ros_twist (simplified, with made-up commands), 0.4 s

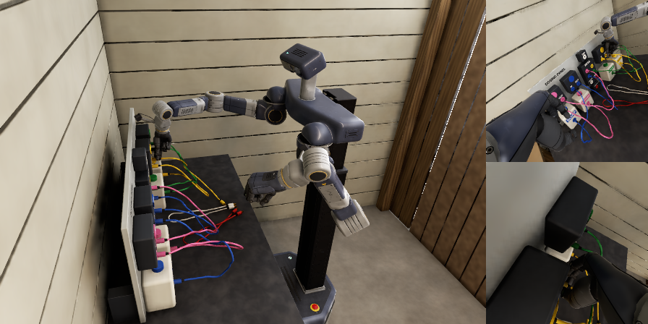R 646 -187 236, 18 40 -90, -8 -90 -42, 8, tips 14 37 124, 24 60 125, 6 60 125, -10 43 56, -22 41 51. L 369 439 406, 11 -25 -96, -88 43 -22, 12, tips 15 -28 124, 16 -66 125, 6 -44 75, -10 -40 66, -21 -39 59. Base. Camera 624 1216 1014, -23 -83 -51, -97 25 2

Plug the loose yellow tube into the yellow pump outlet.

right_twist: {linear: {x: -0.003, y: 0.001, z: 0.000}, angular: {x: 0.00, y: 0.00, z: 0.00}}
right_gripper: {position: 0.021}
right_thumb: {thumb_x: -0.006, thumb_y: -0.083, thumb_z: 0.028}
right_index: {index_x: 0.006, index_y: 0.043, index_z: 0.013}
right_middle: {middle_x: 0.002, middle_y: 0.041, middle_z: 0.015}
right_ring: {ring_x: 0.001, ring_y: -0.007, ring_z: 0.023}
right_little: {little_x: 0.001, little_y: -0.006, little_z: 0.021}
left_twist: {linear: {x: -0.002, y: 0.000, z: 0.001}, angular: {x: 0.00, y: 0.00, z: 0.00}}
left_gripper: {position: 0.012}
left_thumb: {thumb_x: 0.000, thumb_y: 0.000, thumb_z: 0.000}
left_index: {index_x: 0.000, index_y: 0.000, index_z: 0.000}
left_middle: {middle_x: 0.000, middle_y: 0.000, middle_z: 0.000}
left_ring: {ring_x: 0.000, ring_y: 0.000, ring_z: 0.000}
left_little: {little_x: 0.000, little_y: 0.000, little_z: 0.000}
cmd_vel: {linear: {x: 0.000, y: 0.000}, angular: {z: 0.000}}
